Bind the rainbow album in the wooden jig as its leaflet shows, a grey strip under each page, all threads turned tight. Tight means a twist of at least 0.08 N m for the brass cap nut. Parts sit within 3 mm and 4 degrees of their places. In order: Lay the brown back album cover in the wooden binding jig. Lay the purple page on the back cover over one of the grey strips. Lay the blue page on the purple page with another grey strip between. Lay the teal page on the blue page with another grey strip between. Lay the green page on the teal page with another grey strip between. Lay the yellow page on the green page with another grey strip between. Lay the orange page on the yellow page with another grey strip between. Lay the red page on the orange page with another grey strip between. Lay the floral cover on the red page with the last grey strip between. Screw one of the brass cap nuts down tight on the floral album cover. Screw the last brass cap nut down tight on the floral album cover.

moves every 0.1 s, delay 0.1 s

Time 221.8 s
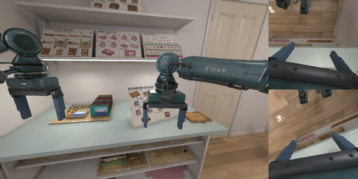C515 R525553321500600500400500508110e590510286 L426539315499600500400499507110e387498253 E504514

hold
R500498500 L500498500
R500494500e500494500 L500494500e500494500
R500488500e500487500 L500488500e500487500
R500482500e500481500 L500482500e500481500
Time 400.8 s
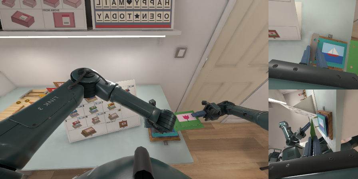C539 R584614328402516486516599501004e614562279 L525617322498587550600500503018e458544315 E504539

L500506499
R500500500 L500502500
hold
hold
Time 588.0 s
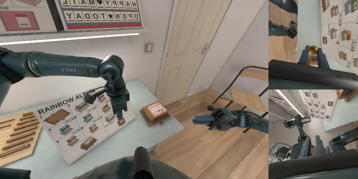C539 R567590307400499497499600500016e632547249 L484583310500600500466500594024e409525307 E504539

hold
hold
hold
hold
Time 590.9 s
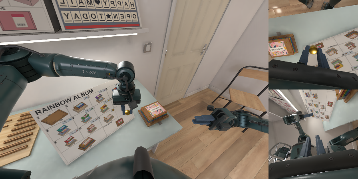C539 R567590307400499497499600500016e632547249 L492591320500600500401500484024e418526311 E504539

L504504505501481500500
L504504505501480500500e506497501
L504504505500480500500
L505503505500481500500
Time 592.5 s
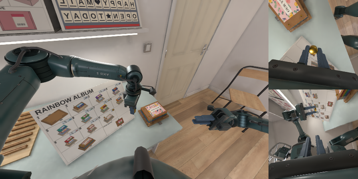C539 R567590307400499497499600500016e632547249 L499598328500600500471500404024e427528314 E504539

hold
hold
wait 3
L499499500
hold
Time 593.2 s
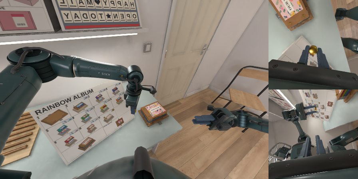C539 R567590307400499497499600500016e632547249 L500598328500600500475500403024e427528314 E504539

hold
hold
L502502502500492500500e503497500
L504504504500484500500
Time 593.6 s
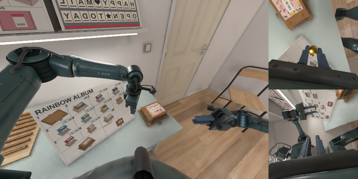C539 R567590307400499497499600500016e632547249 L500598329500600500479500402024e428527314 E504539

L505504505500480500500
L504504505500480500500
L504504505501480500500
L504504505501481500500
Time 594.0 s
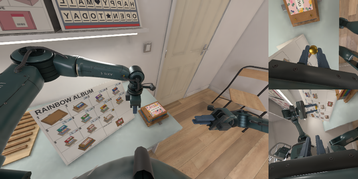C539 R567590307400499497499600500016e632547249 L501600331500600500509500400024e430527314 E504539

L504504505500481501500
L504504504500481501500
L504504504500480500500
L504504505501480500500
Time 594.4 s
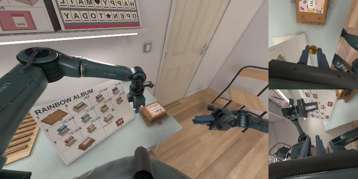C539 R567590307400499497499600500016e632547249 L503602333500600500537500407024e432528315 E504539

L504504505501480500500
L505504505500481500500
L505504505500481500500
L504504505500481501500
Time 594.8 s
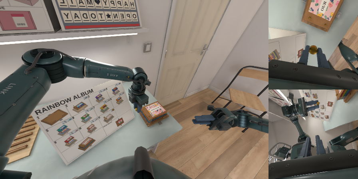C539 R567590307400499497499600500016e632547249 L505603335500600500559500419024e434529315 E504539

L504504504500481501500
L504504504500480500500
L504504505501480500500
L504504505501480500500
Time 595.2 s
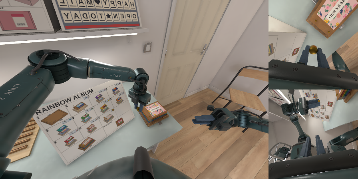C539 R567590307400499497499600500016e632547249 L507605337500600500582500443024e437530315 E504539

L505504505500481501500
L505505505500481501500
L504504505500481500500e506499500
L504504504501480500500
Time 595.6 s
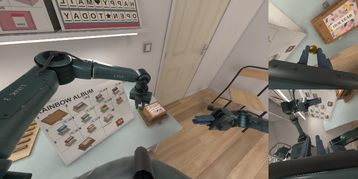C539 R567590307400499497499600500016e632547249 L509607339500600500594500465024e440531316 E504539

L504503505501480500500
L504504505500481500500
L504504505500481500500
L504504504500480501500
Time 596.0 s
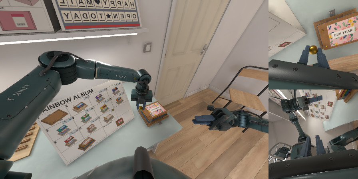C539 R567590307400499497499600500016e632547249 L510609341500600500600500494024e442531316 E504539

L504504505500480501500
L504504505500481500500
L505504505500481500500
L505504504501480500500
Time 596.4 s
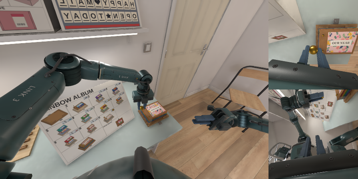C539 R567590307400499497499600500016e632547249 L512610343500600500597500523024e445532316 E504539

L504504504501480501500
L504504505500481501500
L504505505500481500500
L504505505500480500500
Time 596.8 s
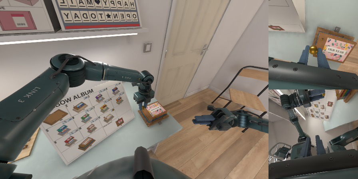C539 R567590307400499497499600500016e632547249 L514613345500600500585500553024e449533316 E504539

L504504505500480500500
L505503505500481500500
L505504505501481500500
L504504505501480501500
